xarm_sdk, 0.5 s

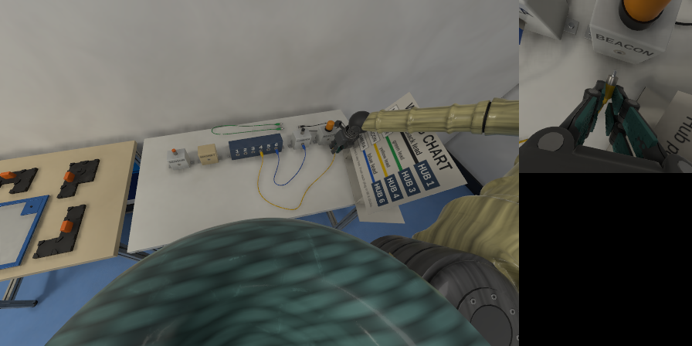R 644 -541 57, 26 0 -96, -2 -100 0, 12. Base. Head -14 57. Camera 118 -17 798, 53 -13 -84, -24 -97 0
arm.set_servo_cartesian([643.6, -541.1, 56.6, -179.9, -15.2, -1.3])
arm.set_gripper_position(94)
base.move(0.0, 0.0, 0.0)
head.move(-13.7, 56.9)

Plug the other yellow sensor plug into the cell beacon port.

arm.set_servo_cartesian([653.0, -542.0, 53.8, -180.1, -8.6, -1.2])
arm.set_gripper_position(0)
base.move(0.1, 0.0, 0.0)
